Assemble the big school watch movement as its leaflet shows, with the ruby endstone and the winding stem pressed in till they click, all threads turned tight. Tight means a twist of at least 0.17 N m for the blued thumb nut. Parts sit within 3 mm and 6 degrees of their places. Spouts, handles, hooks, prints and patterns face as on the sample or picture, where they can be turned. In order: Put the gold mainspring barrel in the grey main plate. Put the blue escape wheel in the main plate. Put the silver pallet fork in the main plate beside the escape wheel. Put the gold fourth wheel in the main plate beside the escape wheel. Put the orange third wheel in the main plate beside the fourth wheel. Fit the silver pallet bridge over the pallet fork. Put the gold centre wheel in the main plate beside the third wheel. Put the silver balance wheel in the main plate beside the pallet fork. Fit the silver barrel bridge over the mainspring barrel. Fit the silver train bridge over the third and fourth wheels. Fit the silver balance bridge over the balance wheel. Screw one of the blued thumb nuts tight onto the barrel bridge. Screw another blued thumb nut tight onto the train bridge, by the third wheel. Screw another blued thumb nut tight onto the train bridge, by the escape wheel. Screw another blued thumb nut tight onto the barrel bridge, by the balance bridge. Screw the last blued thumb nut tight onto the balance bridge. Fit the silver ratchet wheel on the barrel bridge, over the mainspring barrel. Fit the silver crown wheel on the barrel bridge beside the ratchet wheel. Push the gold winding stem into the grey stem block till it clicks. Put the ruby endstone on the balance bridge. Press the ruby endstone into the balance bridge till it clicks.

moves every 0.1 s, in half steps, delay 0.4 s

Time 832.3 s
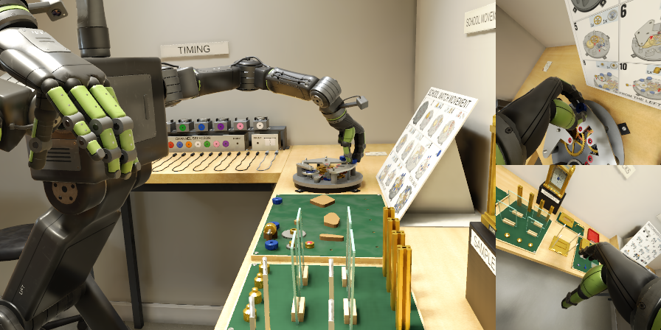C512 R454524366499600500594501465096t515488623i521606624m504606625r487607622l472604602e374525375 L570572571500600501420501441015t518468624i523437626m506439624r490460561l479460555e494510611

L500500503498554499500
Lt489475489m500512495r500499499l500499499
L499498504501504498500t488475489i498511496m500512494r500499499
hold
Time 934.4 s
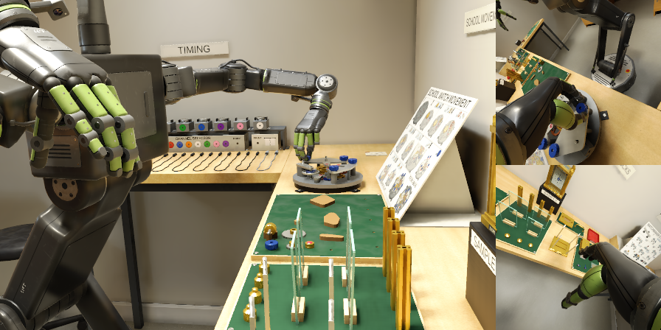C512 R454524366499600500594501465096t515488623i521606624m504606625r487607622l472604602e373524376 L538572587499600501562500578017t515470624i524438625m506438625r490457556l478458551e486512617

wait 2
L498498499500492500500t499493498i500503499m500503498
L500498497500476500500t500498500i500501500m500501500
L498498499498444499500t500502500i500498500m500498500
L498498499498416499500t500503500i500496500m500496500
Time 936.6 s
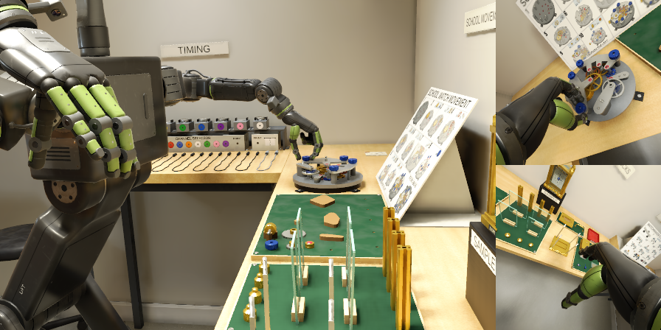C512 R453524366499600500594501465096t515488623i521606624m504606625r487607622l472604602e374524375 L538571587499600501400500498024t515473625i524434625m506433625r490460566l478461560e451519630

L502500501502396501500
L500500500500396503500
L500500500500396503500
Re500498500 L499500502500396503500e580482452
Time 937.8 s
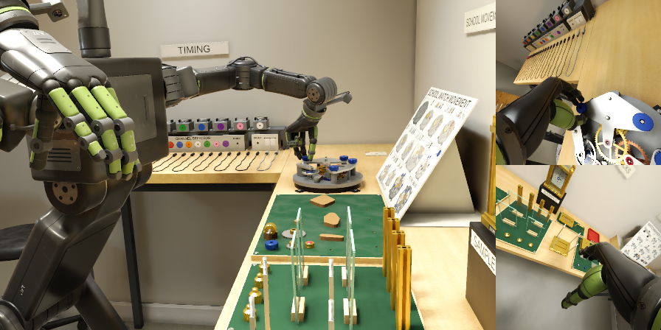C512 R454524366499600500594501465096t515488623i521606624m504606625r487607622l472604602e374525375 L539571587501600501550501413024t515473625i524434625m506433625r490460566l478461560e494510611

hold
L499500502
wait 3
Lt500494500i500504500m500505500
L497498500500502500500
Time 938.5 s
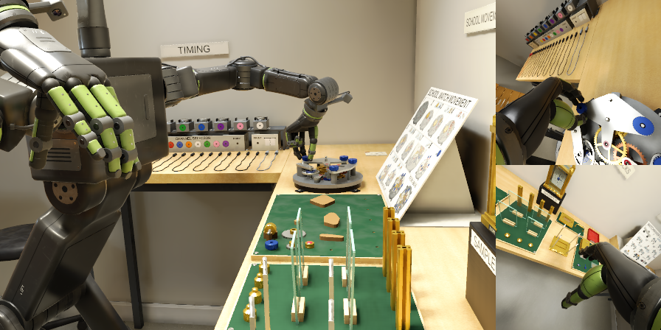C512 R454524366499600500594501465096t515488623i521606624m504606625r487607622l472604602e374525375 L539571587500600501550501413024t515473625i524434625m506433625r490460566l478461560e494510611

L497498500500508500500t500496500i500504500m500505500
L499500502500520500500t500500499i499500500m500506500e492492507
L499500502500554500500t500493498i499502500m500502499
L499498502498586499500t500488497i499503499m500503498r500500497l501499498
L499500502498600499500t500489497m500502498
L499498502501602498500r500500497l501499497
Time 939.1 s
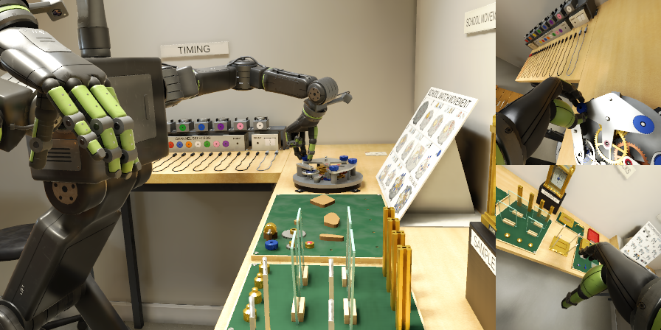C512 R454524366499600500594501465096t515488623i521606624m504606625r487607622l472604602e374524375 L539571587500600501546501411018t515471625i524437625m506438626r490460566l478461560e493509611

L499498502501602498500t499490497i500504499m500504498r500500497
L500498500500602500500t499489497l500500498
L500498500500602500500i499505499m500505498r500500497l500500498e399534539
L500498500498604499500r500500497l500500498
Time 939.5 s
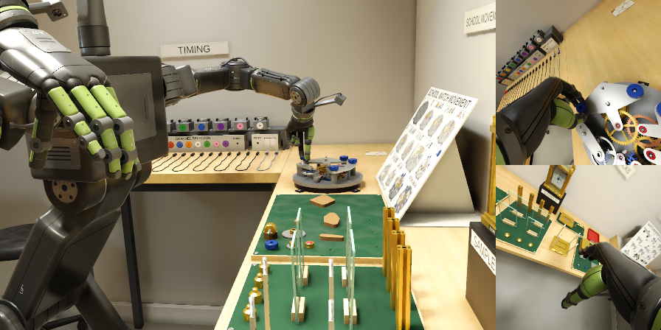C512 R454525366499600500594501465096t515488623i521606624m504606625r487607622l472604602e374524376 L539571587500600500494500400017t516469625i524437625m506438625r490460564l479460558e486511617

L500498500498600499500t500489497l500499498
L500498500501598498500r500499497l500499498e423524512
L500500497501594498500
L498498499498590499500r500499498l500499498e466490504
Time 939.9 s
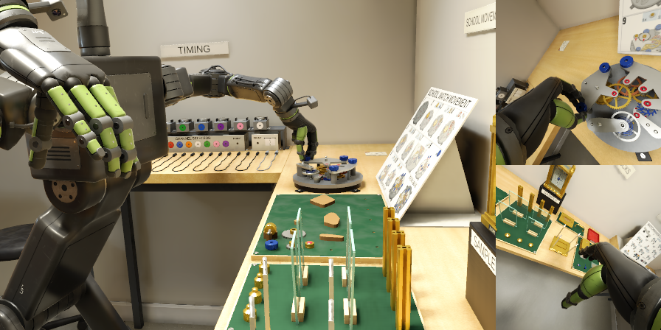C512 R454524366499600500594501465096t515488623i521606624m504606625r487607622l472604602e374524376 L539571587500600500420500440016t515469624i524436625m506438625r490460561l479460555e461519628

L500498500498586499500
L501498498500580500500
L501498498500578500500i499506498r500499499
L501498498500578500500
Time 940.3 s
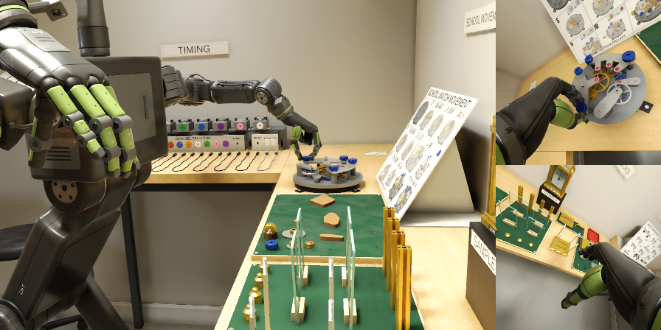C512 R453524366499600500594501465096t515488623i521606624m504606625r487607622l472604602e374524376 L538571587499600501400499508016t515468624i523436626m506437625r490459558l478459553e449521630

L500498497500580500500
L500498497498582499500
L500498497498582499500
L500498497500586500500
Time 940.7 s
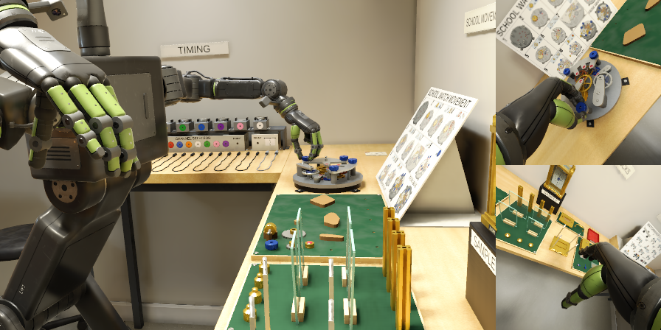C512 R453524366499600500594501465096t515488623i521606624m504606625r487607622l472604602e374524376 L538572588499600501418499557016t515468624i523436626m506437625r490458557l478458551e450519630

L497498497501592498500
L497498497501596498500
L497498497500598500500
L497498497502600501500
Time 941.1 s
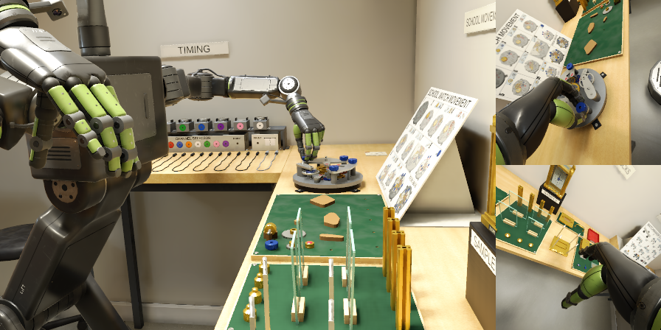C512 R454524366499600500594501465096t515488623i521606624m504606625r487607622l472604602e374524376 L538572588499600501472499596016t515469624i523437625m506438625r490458556l478458551e465516627

L497496497502572501500
L497496497500530500500
L497496500500506500500
hold
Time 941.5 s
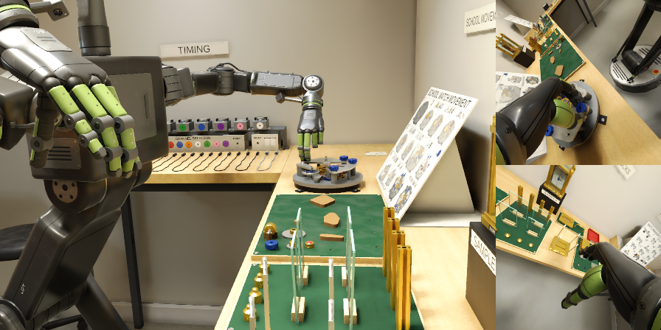C512 R454524366499600500594501465096t515488623i521606624m504606625r487607622l472604602e374524376 L538572587499600501534500594016t515469624i523437625m506438625r490458556l478458551e478513621

L496498499
hold
Lt500489497i500504499m500504498r499499500
L497496500501494498500t500495499i500502499m500502499r500499500
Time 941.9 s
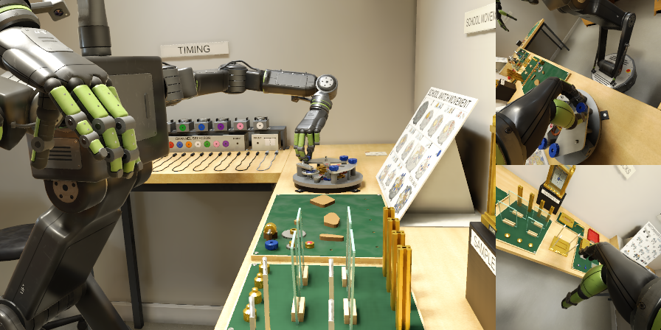C512 R454524366499600500594501465096t515488623i521606624m504606625r487607622l472604602e374524376 L539572587499600500562501578017t515469625i523437625m506438625r490458556l478458551e486512617

L497496500501482498500t500501500i500499500m500499500r500501500
L496498499500454500500t500503500i500497500m500497500r500501500
L497498500500422500500t500503500i500497500m500497500
L496498502500406500500
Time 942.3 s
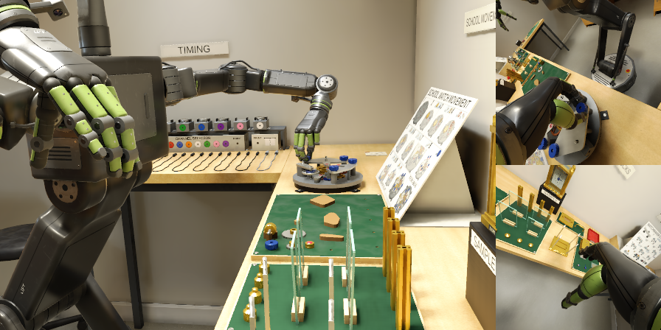C512 R454524366499600500594501465096t515488623i521606624m504606625r487607622l472604602e374524376 L539572587499600501561500579017t515470625i524437625m506438625r490457556l478458551e486512617

L496498502500404500500i499500500
Re500502500 L497498500500408500500m500499500r500500502l500501502e416522530
L500498500500412500500i500500501r500501504l501502503
L501498498498416499500i501500500r500501503l500501502
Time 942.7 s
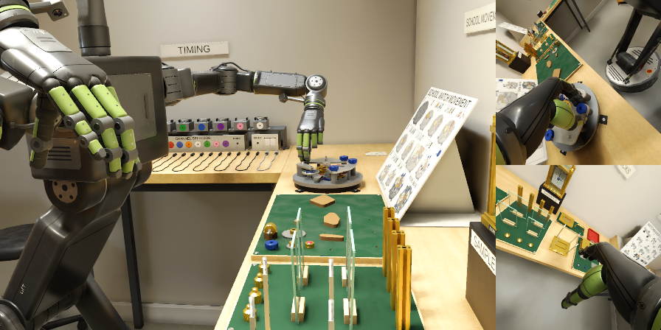C512 R454524366499600500594501465096t515488623i521606624m504606625r487607622l472604602e374524376 L538572587499600501524499597023t515473625i524434625m506435625r490458556l478458551e478514621

L500498500500420500500r500501506l501502503
L498498499500422500500l501502503e447506508
L498498499500424500500i500499500r500500504l501502503
L501498498498422499500r500500502l500500502
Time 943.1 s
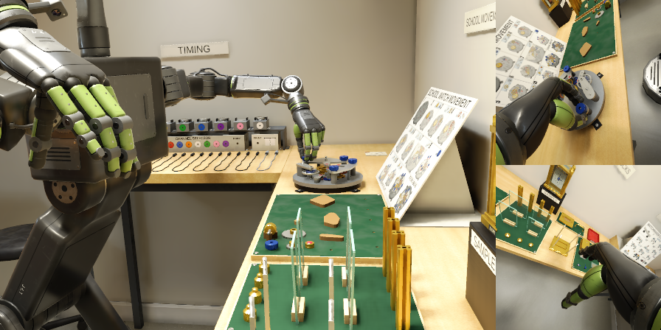C512 R453524366499600500594501465096t515488623i521606624m504606625r487607622l472604602e374525375 L538572587499600501451499587024t515473625i523434626m506434625r490459560l478460554e458518629

L500500500500422500500r500500502e487500500
L500500500500422500500l500500501
L503498500500418500500l500500501e518510497
L503500500499414502500l500500501
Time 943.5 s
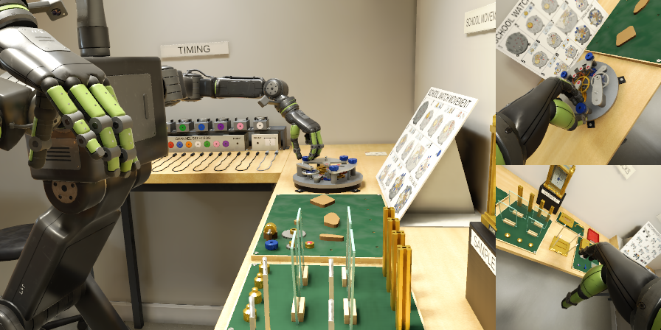C512 R453524366499600500594501465096t515488623i521606624m504606625r487607622l472604602e374524375 L538572587499600501411499546024t515473625i524434625m506434625r490460564l479462557e449517630

L503498500500406500500
L500500500500400500500l501499501
L502498501500398500500
L502500501500396503500
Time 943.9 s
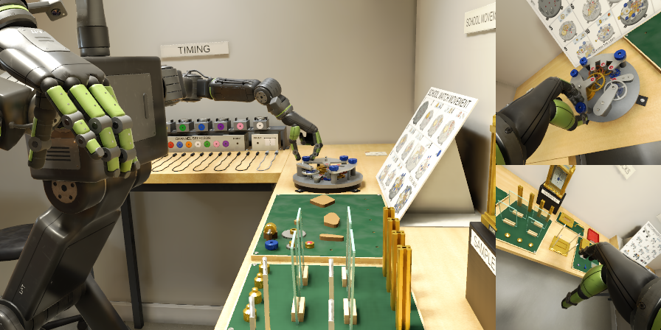C512 R453524366499600500594501465096t515488623i521606624m504606625r487607622l472604602e374525375 L538571587500600500401500487024t515473625i524434625m506434625r490460566l478462559e452519630

L502500501500396503500
L500500500500394503500
Re500498500 L500500500500396503500e583480452
L500500500500396503500
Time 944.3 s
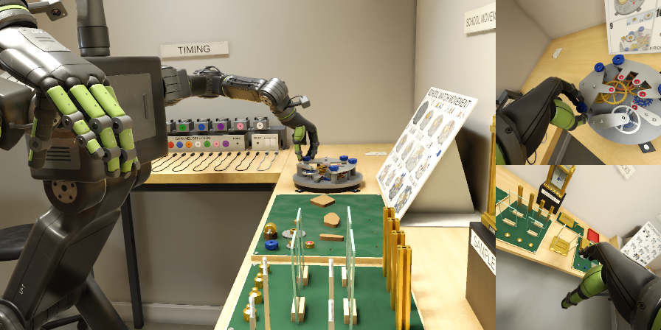C512 R453524366499600500594501465096t515488623i521606624m504606625r487607622l472604602e374524375 L539571587501600500437500423024t515473625i524434625m506434625r490460566l479461559e471515625

L500496500500396503500e558486457
L497498500500410503500e541484466
L499498502500448500500
L499498502
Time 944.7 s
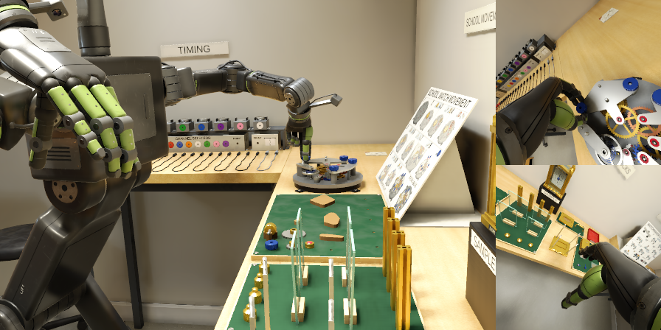C512 R454524366499600500594501465096t515488623i521606624m504606625r487607622l472604602e373524376 L539571587501600500509500400024t515473625i524434625m506434625r490460566l479461559e488511615

hold
hold
Lt500494500i500504500m500505500
L500500500500502500500
